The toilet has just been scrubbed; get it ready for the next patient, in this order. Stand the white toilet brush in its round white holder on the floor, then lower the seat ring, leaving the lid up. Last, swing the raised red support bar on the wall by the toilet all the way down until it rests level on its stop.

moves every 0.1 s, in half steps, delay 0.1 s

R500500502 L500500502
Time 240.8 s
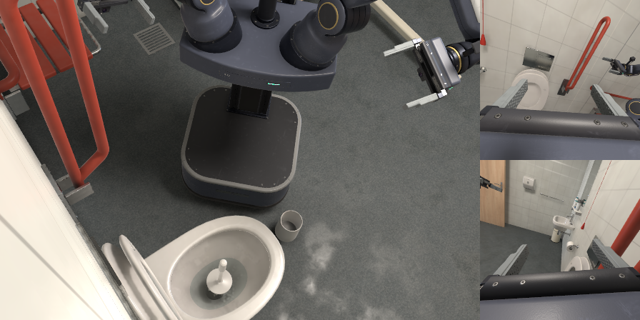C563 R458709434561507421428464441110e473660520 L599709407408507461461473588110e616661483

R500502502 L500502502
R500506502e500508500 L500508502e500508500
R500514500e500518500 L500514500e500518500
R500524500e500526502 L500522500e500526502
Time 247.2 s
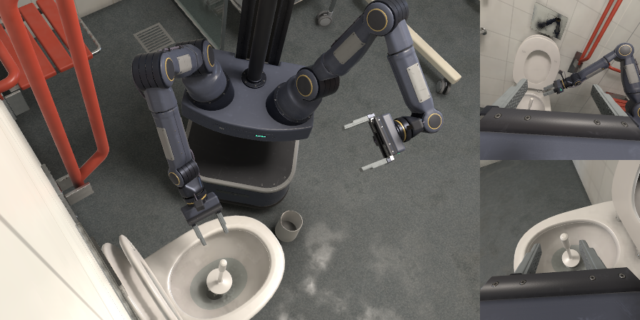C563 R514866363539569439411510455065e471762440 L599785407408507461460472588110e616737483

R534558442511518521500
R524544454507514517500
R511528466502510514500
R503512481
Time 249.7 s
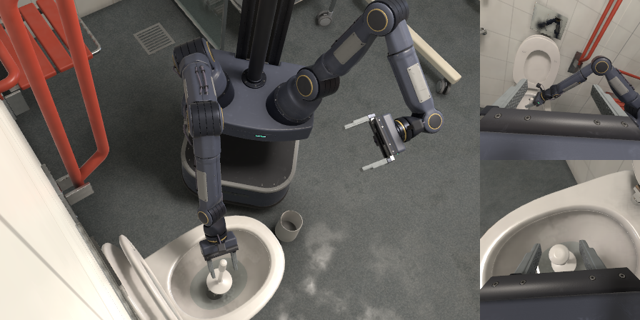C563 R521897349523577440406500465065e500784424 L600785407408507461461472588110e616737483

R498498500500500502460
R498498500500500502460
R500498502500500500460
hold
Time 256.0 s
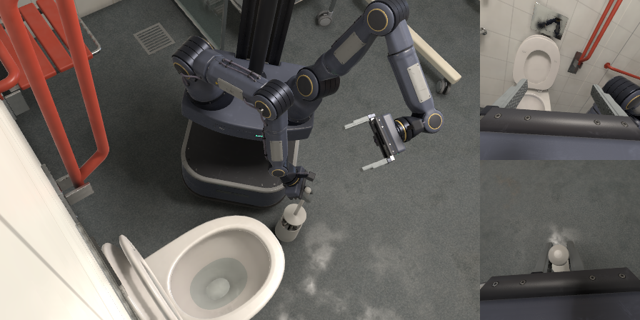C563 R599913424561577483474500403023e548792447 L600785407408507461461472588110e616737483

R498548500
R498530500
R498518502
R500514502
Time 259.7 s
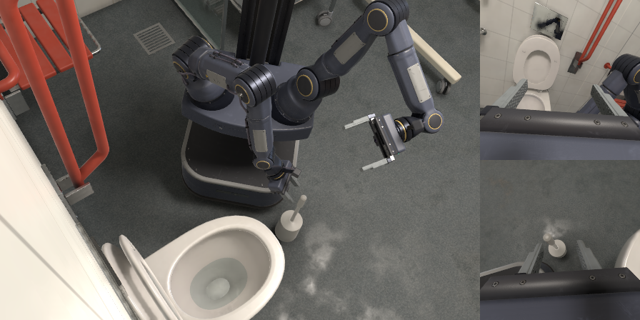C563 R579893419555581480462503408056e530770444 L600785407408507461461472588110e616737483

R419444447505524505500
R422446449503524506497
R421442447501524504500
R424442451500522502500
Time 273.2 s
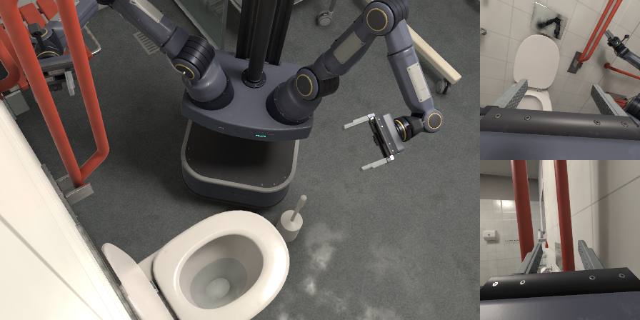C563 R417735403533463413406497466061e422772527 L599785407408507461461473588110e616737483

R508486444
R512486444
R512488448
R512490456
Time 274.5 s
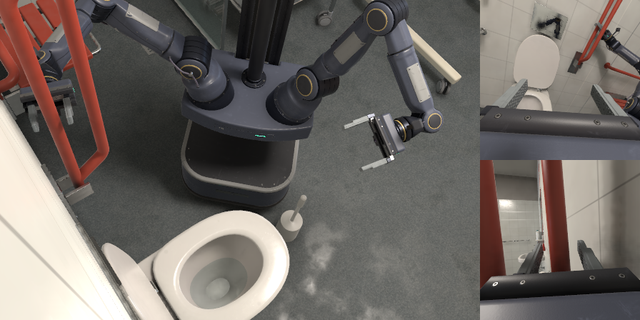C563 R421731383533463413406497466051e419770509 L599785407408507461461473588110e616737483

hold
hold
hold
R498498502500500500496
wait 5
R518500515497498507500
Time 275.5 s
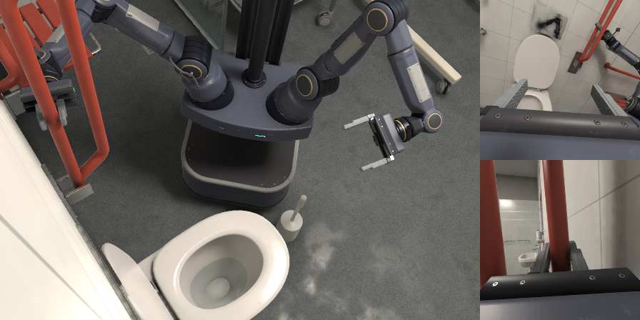C563 R421731384533463413406497466030e419770509 L599785407408507461461473588110e616737483

R541504532492494515500
R570510552490488526500
R589516566489484532500
R597526569489484536500
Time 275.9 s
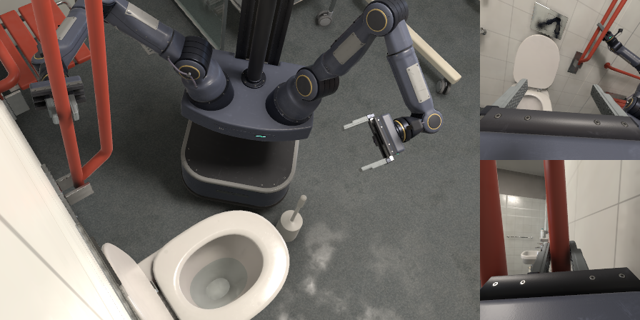C563 R429732390541463416409484463030e419771513 L599785407408507461461473588110e616737483

R595532567489484536500
R595540565487484536500
R593548565487484538500
R590556560487486538500
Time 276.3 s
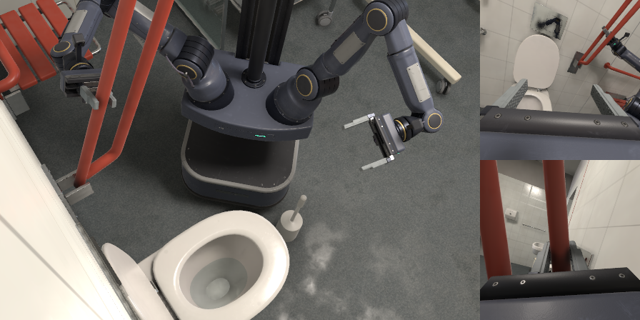C563 R447738403556467424419460458030e419774523 L599785407408507461461473588110e616737483

R587562558487486538500
R583568554487486538500
R578574551487486538500
R576580547487488536500
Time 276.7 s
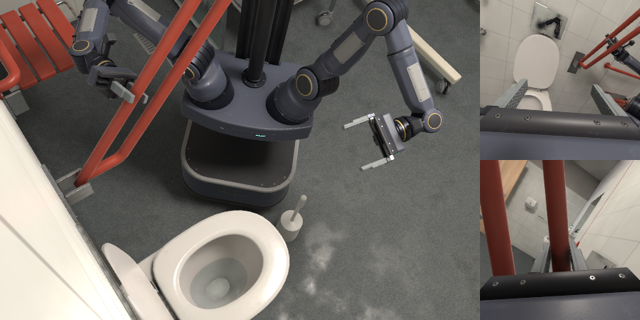C563 R463750415569476432436437457030e419779530 L599785407408507461461473588110e616737483

R569584544487488536500e495530521
R565590541485488537500
R560592538485488535500
R556598534485488537500
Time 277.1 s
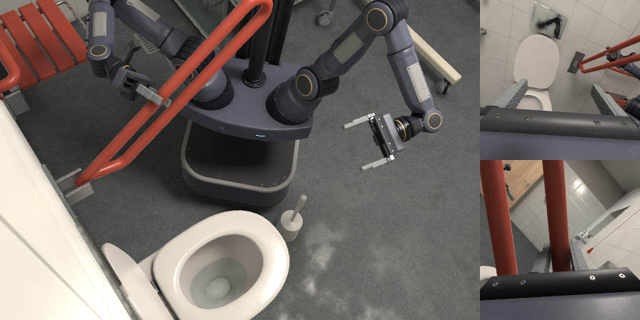C563 R477770425579489440460417462030e418788536 L599785407408507461461473588110e616737483

R549602529487488536500
R544604526487488534500
R538610523485488535500
R531610518487486532500e486524488
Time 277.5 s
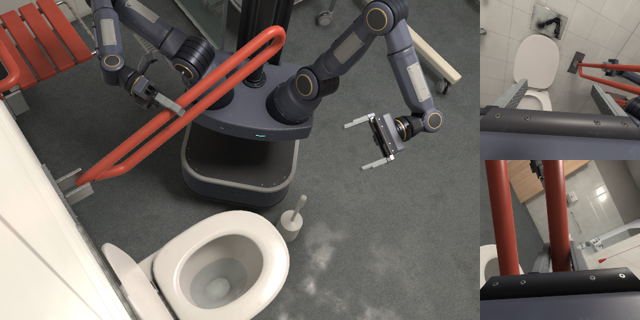C563 R485789430584501446481407469030e417791538 L599785407408507461461473588110e616737483

R524606515489486532500e485522484
R518590510490488528500
R513574506493490521500
R508550503496494515500
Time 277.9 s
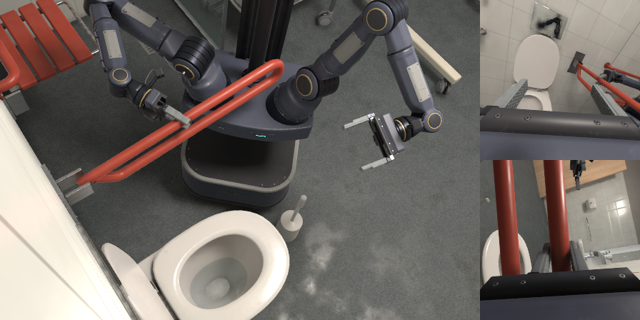C563 R489809433587514453504403478030e415797536 L599785407408507461460473588110e616737483

R506534501498496510500
R506526501499496508500
R506524501499496506500
R506522501499496506500
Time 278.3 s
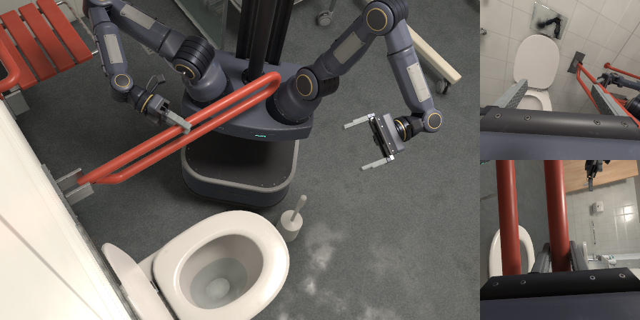C563 R489817434587519455512403481030e414798534 L599785407408507461461473588110e616737483

R506520501499496506500
R504516501
hold
R504516501501498504507
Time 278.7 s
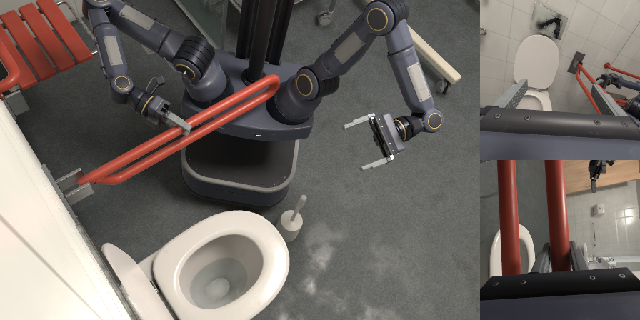C563 R489818434587520455513402483030e413798533 L599785407408507461461473588110e616737483

hold
hold
hold
hold
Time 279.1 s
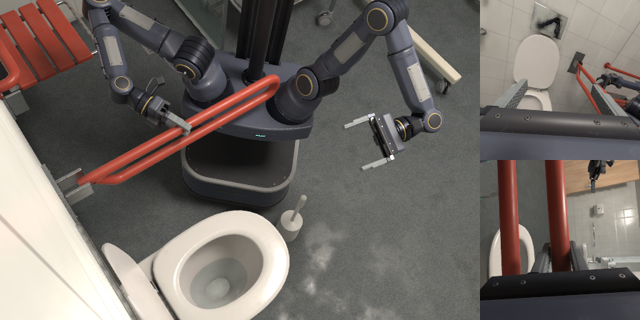C563 R489818434587520456513402483031e413799533 L599785407408507461461473588110e616737483

hold
hold
R500500500500500500500
hold
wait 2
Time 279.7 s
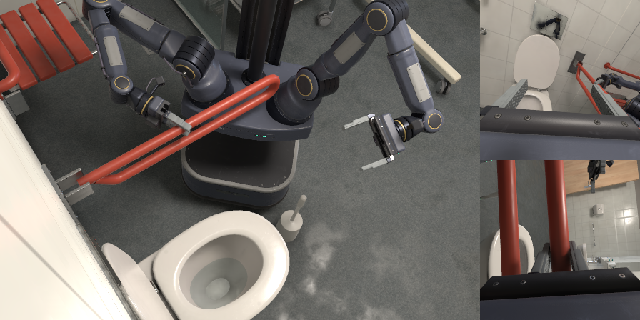C563 R489818434587519456513402483030e413799533 L599785407408507461461473588110e616737483

R500500500
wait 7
R500500500500500500532
hold
hold
hold
hold
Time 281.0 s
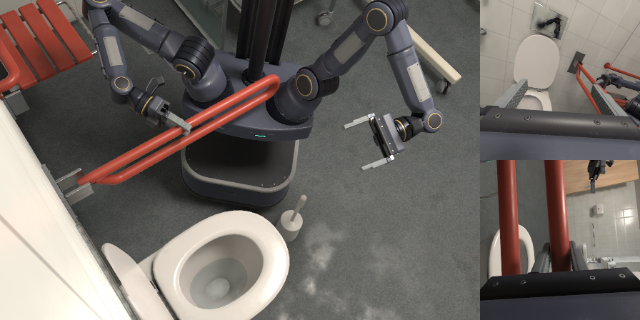C563 R489818433587519456513402483043e413799533 L599785407408507461461473588110e616737483

hold
R501500504
R490502514503500504500
R476502526
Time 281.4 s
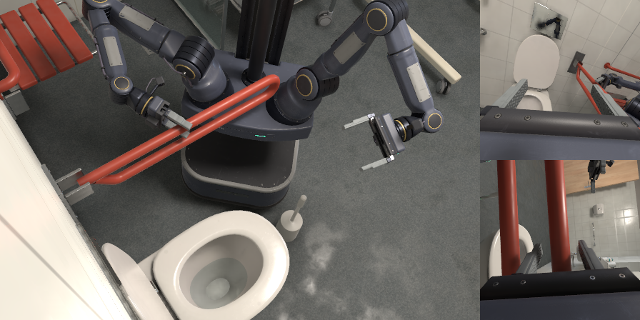C563 R489818434587520456513402483062e414798535 L599785407408507461461473588110e616737483

R461492538501500504500
R448478546
R443468551
R439462553500498498500
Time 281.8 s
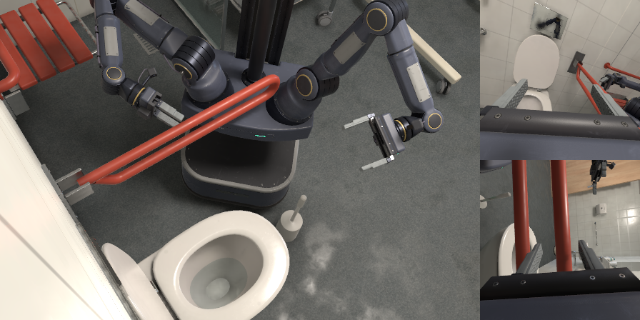C563 R479816442587522455516403482062e421797548 L599785407408507461461473588110e616737483

R441456551
R446456546
R457460539e524498527
R468466529e515502518
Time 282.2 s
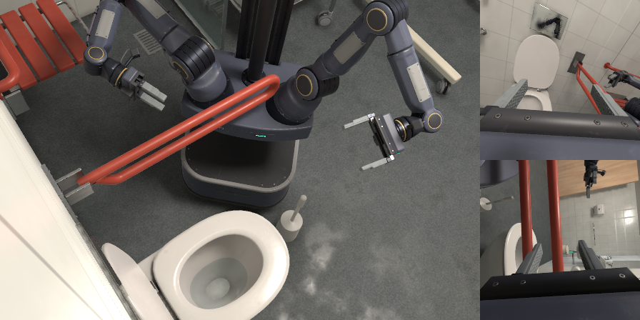C563 R468808452587522456515403482062e428796555 L599785407408507461461473588110e616737483

R484480516
R495492505
R500498500
hold
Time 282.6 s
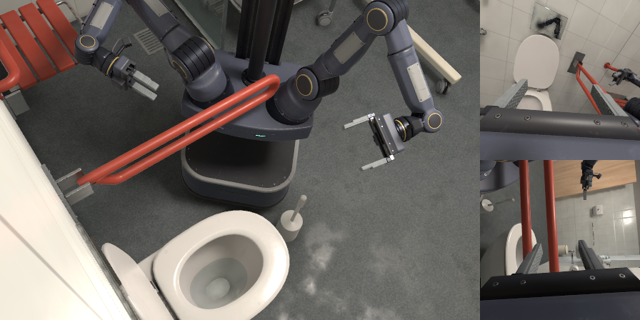C563 R464803456587522456515403482062e430796558 L599785407408507461461473588110e616737483

hold
hold
hold
R500500498
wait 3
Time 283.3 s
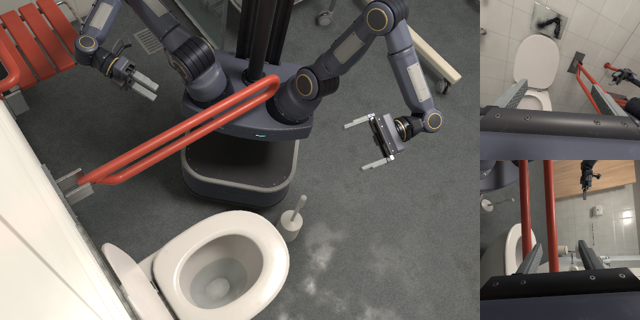C563 R464803456587521456515403482062e429796557 L599785407408507461461473588110e616737483

hold
hold
hold
hold
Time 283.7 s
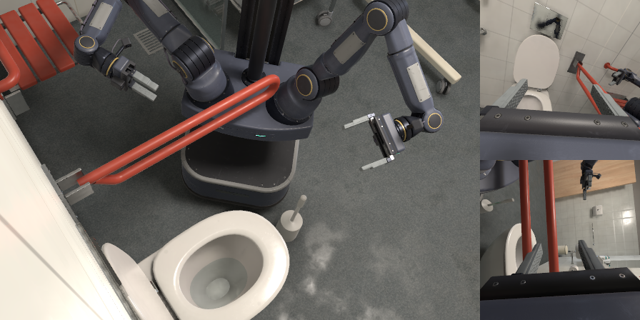C563 R464803456587521456515403482062e429796557 L599785407408507461461473588110e616737483

hold
hold
hold
hold
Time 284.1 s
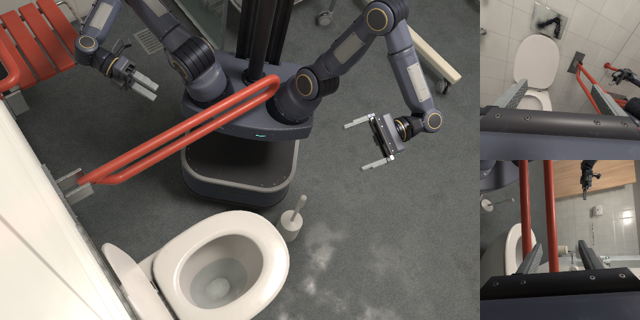C563 R464803456587521456515403482062e429796557 L599785407408507461461473588110e616737483

done
